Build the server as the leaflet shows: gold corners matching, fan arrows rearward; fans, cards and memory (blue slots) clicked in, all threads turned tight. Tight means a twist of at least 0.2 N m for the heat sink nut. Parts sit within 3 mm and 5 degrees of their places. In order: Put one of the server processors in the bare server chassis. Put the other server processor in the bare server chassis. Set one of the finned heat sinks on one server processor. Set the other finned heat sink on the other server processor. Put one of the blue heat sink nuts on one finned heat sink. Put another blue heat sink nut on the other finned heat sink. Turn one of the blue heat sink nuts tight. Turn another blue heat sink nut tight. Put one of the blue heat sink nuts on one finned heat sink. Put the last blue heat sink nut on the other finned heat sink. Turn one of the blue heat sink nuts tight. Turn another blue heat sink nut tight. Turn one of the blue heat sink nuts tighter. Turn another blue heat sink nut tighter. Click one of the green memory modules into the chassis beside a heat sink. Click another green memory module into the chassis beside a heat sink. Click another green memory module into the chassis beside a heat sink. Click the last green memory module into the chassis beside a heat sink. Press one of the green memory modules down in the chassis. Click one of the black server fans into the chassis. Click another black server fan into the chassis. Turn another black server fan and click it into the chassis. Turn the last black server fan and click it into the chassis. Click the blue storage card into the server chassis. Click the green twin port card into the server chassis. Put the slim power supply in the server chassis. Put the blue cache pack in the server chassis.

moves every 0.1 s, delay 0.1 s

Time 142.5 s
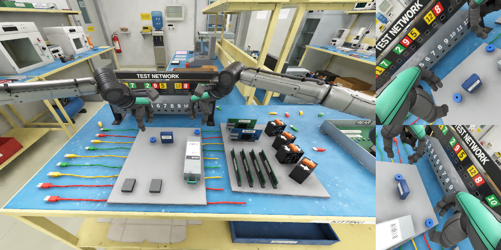C537 R513580364500600500436500577037t515521624i524573625m506573625r490540566l479539559e591533288 L464581355500600500486500401037t515480624i523427625m506427625r490460566l479461559e397522273

R506523510 L504523501
R503513503 L501512500e503501503
L500504499
hold
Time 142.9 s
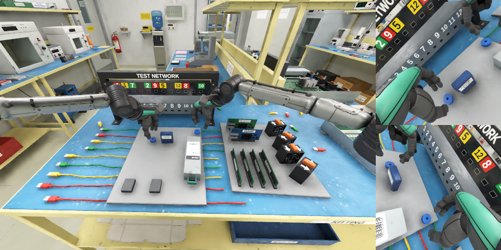C537 R516590369500600499436500577038t515521624i524573625m506574625r490540566l479539559e590538289 L466591355501600500485500401038t515480624i523427625m506427625r490460566l479461559e399525275

hold
R495506501500499500500 L499506500500506500500
R491513502501498500500e493503503 L499513500500511500500
R490519502e491505504 L499517501500511500500
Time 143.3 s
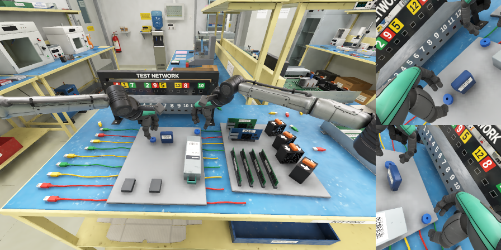C537 R515590369500600500436500577038t515521624i524573625m506574625r490540566l479539559e589538289 L466591355501600500482500402038t515480624i523427625m506427625r490460566l479461559e399525275

R493519501500499500500 L500516501500509500500
R496518500500499500500 L500514499
R498513500 L500511499500502500500
R500507500 L500506499
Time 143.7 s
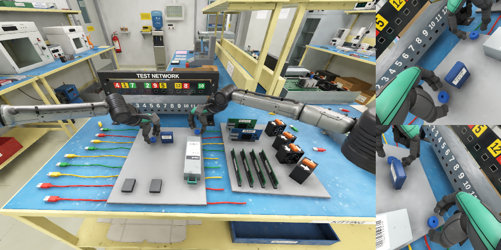C537 R512598370500600500434500575038t515521624i524573625m506574625r490540566l479539559e586541290 L466599356500600500470500405038t515480624i523427625m506427625r490460566l479461559e399528275

hold
hold
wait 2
Rt500502500i500499500m500497500 Lt500497500i500502500m500502500
Rt500504500i500496500m500495500 Lt500495500i500505500m500504500
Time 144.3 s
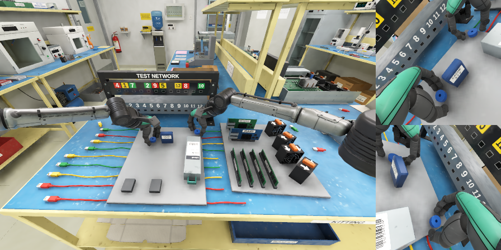C537 R512600370500600501434500575038t515521624i524573625m506573625r490540566l479539559e586542290 L466600355500600500469500405037t515480624i523427625m506427625r490460566l479461559e399529275

Lt500495500
Rt500503500i500496500m500495500 Lt500495500i500505500m500504500
Rt500503500i500496500m500495500 Lt500496500i500505500m500504500
Rm500495500 Lt500496500i500505500m500504500
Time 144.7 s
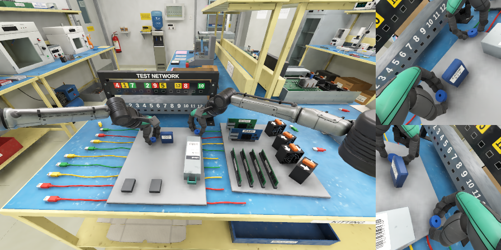C537 R512600370500600501434500575029t515525624i524568625m506568625r490540566l479539559e586542290 L466600355500600500469500405026t515474624i523432625m506432625r490460566l479461559e399529275

Rt499503500i500496500m500495500 Lt500496500i500505500m500504500
Rt499503500i500496500m500495500 Lt500501500i501500500m500504500
Rt500500501m500498500 Lt500501500i500499500m500504501
Rt500498500i500496500m500500499 Lt500495499i500503499m500501500
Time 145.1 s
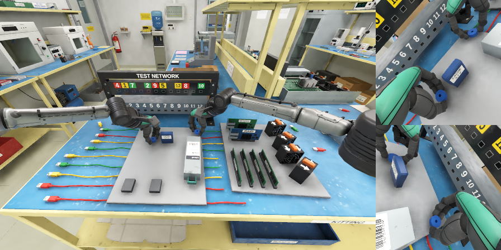C537 R512600370500600501434500575022t515526624i524564625m506563626r490540566l479539559e586542290 L466600355500600500469500405022t515473625i524435626m506436625r490460566l479461559e399529275

Ri500496500 Lt501487497i499507499m500502499r500500498l500500498
Rm500501500 Lt501486497m500503498r500500497
Rt501509498i499499499m500497499l500501500 Lt501489497l501500497
Rt501515497i499498499m500494498r500500497l501501498 Lt501488497i499507498m500505498r500500497
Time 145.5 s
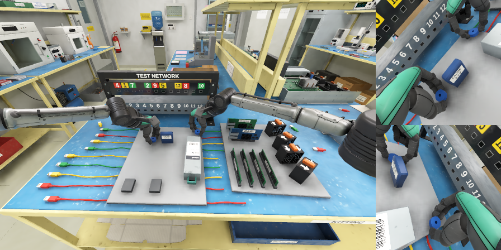C537 R512600370500600501434500575023t515524624i524561625m506563625r490540566l479539559e586542290 L466600355500600500469500405019t515471624i524436626m506436625r490460564l479461558e399529275

Rt501512498i499499499m500495499 Lt502486496i499508497m499506497r500500497l501499498
Ri499496499l501501497 Lr500500497l500500498
Rt500511498i499494499m500494498r500500497 Lr500500497l500500498
Rt501513497i499493498m500492497l500500498 Lm500505498r500500497l500500498
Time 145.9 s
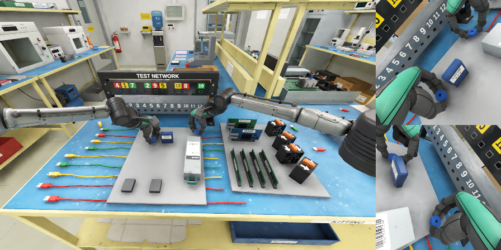C537 R512600370500600501434500575020t515528624i523562625m506563625r491540563l479540557e586542290 L466600355500600500469500405019t515471624i524437625m506437625r490460561l479460555e399529275

R500498499r500500497l500500498 L500498500
R500489500i499494498r500500497l500500498 L500490500r500499498l500499498
R500477499500498500500l500500498 L501479500500499500500
R500466495500489500500t500513496r499501497l500501498 L502465496500494500500
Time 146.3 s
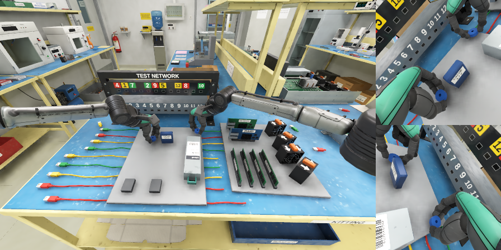C537 R512597370500600501434500575019t515528624i523561625m507562625r491540559l479540554e586541290 L466598355500600500470500405019t515471624i524437625m506437625r491460558l479460553e398528275

R501463491500478500500 L502458492500488500500r499499498l500499499e500481496
R502468488500470500500t500514496l500501498 L504463486500479500500t501485496i498508498
R503478486500466500500t501516495i499493497m499492496r500501499 L506475481500471500500t502483495i498509497m500506498
R502486486500464500500t501518495i499492497m499491496l500501499e492502503 L507486479500467500500t502481494i498510497m500507497r500498499
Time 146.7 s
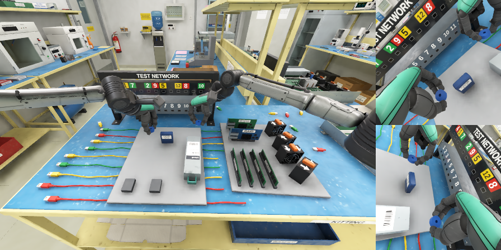C537 R513584366500600501414500550019t515528624i523561625m507562625r490541557l478541552e587539290 L467583351501600500491500400019t515470624i524436625m506437625r490459556l478459551e398522273

R502489486500463500500t501519494m499490495r500502499e487502504 L507492479499467500500i498511497
R502491486500463500500m500491496e482500506 L507495479499467501500
R502493486500463501500e479499506 L507495479499467501500
R502493486500464501500 L507496478500466500500
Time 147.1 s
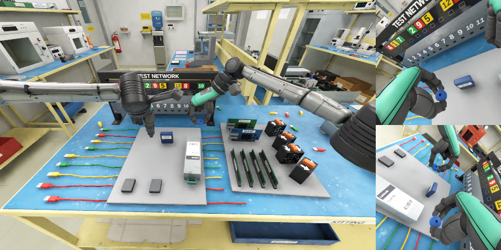C537 R514580360500600501400500500018t515528624i524561625m506562625r490543556l478542551e583539292 L470580343501600501538500407018t515470624i523436626m506437624r490457556l478459551e403517277

R502493486501464500500 L507495478500466500500e525493514
R502493486501464500500 L507496478499466501500e526491513
R502493486500464500500 L507496479499467501500
R503493486500464500500 L507496478499467500500e526492510
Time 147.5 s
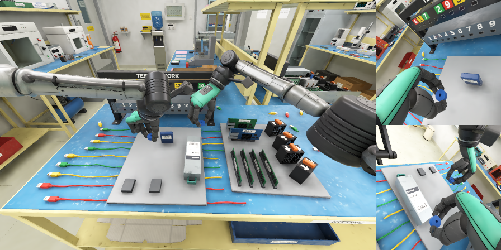C537 R515577354498600502413499451018t515528624i524561625m506562625r490543556l478542551e572538294 L472578334501600501576500435018t515470624i523436626m506437624r490457556l478459551e413514282

R502494486500465499500 L507496478499466500500e528483506
R502495488500471499500 L506495479499466500500e530474501
R501495491500478499500 L506495480500468500500e529471497
R501498495500487499500t501515496i499494498 L506497483500474500500e524477496
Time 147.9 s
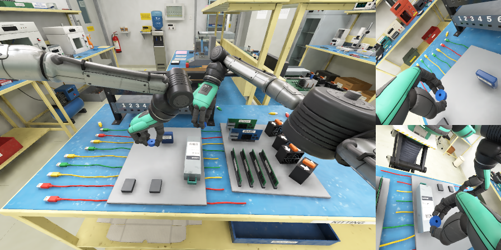C537 R515575349497600501443499418018t515528624i524561625m506562625r490543556l478542551e560535296 L475576325500600501597500477018t515470624i523436626m506437624r490457556l478459551e424507285

Rt501513497i499495499m500492497 L504496488499480500500e517483496
Rm500493497 L502499493499489500500t501484495i499510496m500505498e510492498
Rt501513497 Lt501488496i499509497m500504498
L500501499499499500500
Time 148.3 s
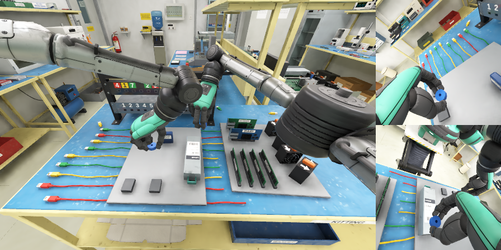C537 R515574348498600501450500413019t515528624i524561625m507562625r490543556l478542551e556534296 L476575321500600502600500500018t515470624i524436625m506437624r490457556l478459551e432500283

L500499500i499508498m500504499
Lt501487497
hold
B500497500
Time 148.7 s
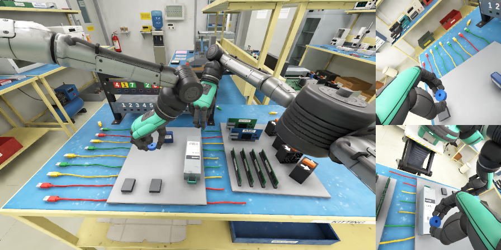C537 R515574348498600501450500414019t515528624i524561625m507562625r490543556l478542551e556534296 L476575321500600501600500501019t514470624i524436625m507436625r490457556l478459551e432500283

B500493500
B500488500
B500482500
B500477500
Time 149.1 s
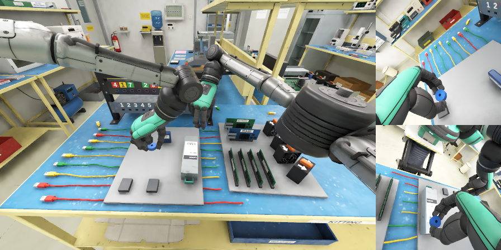C537 R515574348498600501450500414019t515528624i524561625m507562625r490543556l478542551e556534296 L476575321500600501600500501019t514470624i524436625m507436625r490457556l478459551e431500283

B500472500
B500468499
B500463499
B500459500
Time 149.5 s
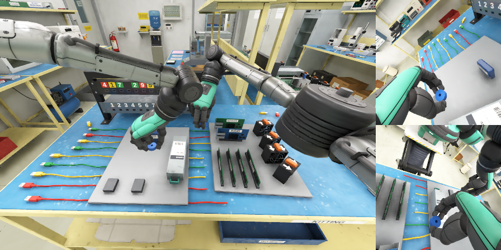C537 R515574348498600501450500414019t515528624i524561625m507562625r490543556l478542551e555534296 L476575321500600501600500501019t514470624i524436625m507436625r490457556l478459551e430500283

Lt503487497m499506498 B500454500
B499450499
B499446499
B500443500
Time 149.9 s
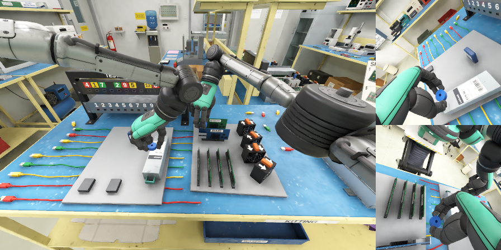C537 R515574348498600501450500414019t515528624i524561625m507562625r490543556l478542551e554534296 L476575321500600501600500501019t515471625i524436625m506437625r490457556l478459551e429500283

B500440500
B500438499
R501500500 B500435499
B500433499
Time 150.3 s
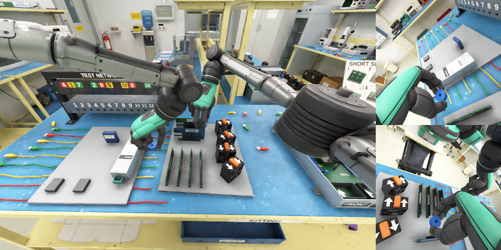C537 R515574348498600501450500414019t515528624i524561625m507562625r490543556l478542551e553534295 L476575321500600501600500501019t516471625i524436625m506437625r490457556l478459551e429500283

B499431500
B499429499
B500428499
Lt501487496i498509497m500504498 B500428499
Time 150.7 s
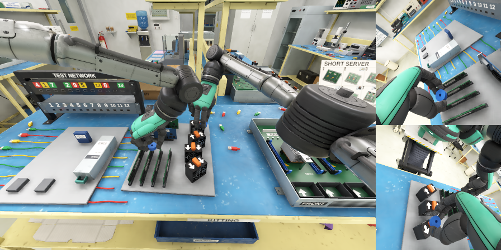C537 R516574348498600501450500414019t515528624i524561625m507562625r490543556l478542551e553534296 L476575321500600501600500501019t516471625i524436625m506437625r490457556l478459551e428500283

B500428500
B500428500
B500428499
B500429499
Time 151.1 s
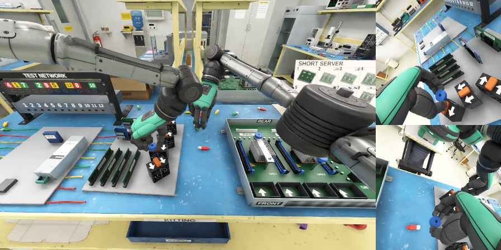C537 R515574348498600501450500414019t515528624i524561625m507562625r490543556l478542551e553534296 L476575321500600501600500501019t515471624i524437625m506437624r490457556l478459551e428500283

B500430499
B500432500
B499434499
B499437499
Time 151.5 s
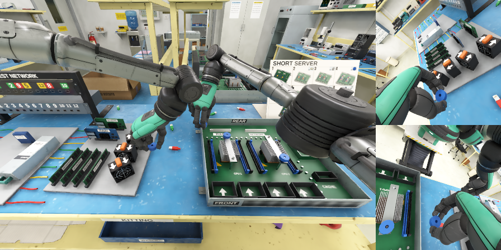C537 R515574348498600501450500414019t515528624i524561625m507562625r490543556l478542551e553534295 L476575321500600501600500501019t515471624i524437625m506437624r490457556l478459551e428500283

B500440499
B500443500
B500446500
Lt500487496 B500449500
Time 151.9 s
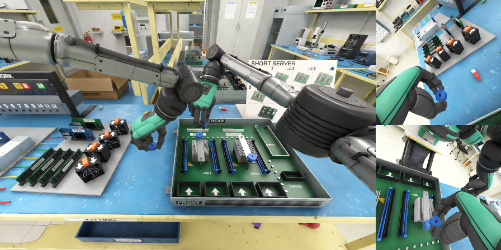C537 R515574348498600501450500414019t515528624i524561625m507562625r490543556l478542551e553534296 L476575321500600501600500501019t515471624i524437625m506437624r490457556l478459551e429500283

B500453499
B500458499
B500462500
B500467500
